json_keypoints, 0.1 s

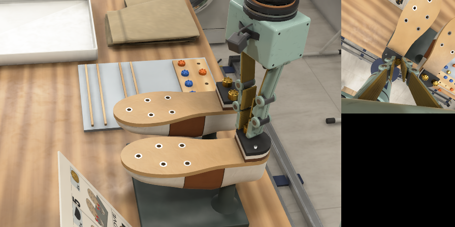R 484 32 1077, 0 0 -100, 39 -92 0, 19. Base. Camera 818 810 1737, -17 -77 -62, -98 18 5
{"arm": {"points": [484.1, 32.5, 1196.7, 476.4, 50.6, 1076.7, 491.9, 14.3, 1076.7]}, "base": [0.0, 0.0, 0.000]}

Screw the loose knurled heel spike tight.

{"arm": {"points": [484.1, 32.5, 1196.7, 483.5, 47.3, 1076.7, 484.6, 17.7, 1076.7]}, "base": [0.0, 0.1, 0.000]}
